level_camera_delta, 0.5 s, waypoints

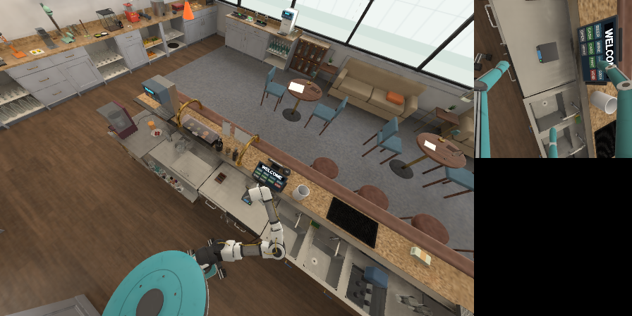R 267 1253 439, 20 93 29, 95 -26 19, 175, tips 0 -96 200, 83 48 200, -83 48 200. Base. Camera 1662, 8 84 54, 100 -9 0

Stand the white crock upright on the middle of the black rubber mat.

R500500500500500500500m500500500 B413399549
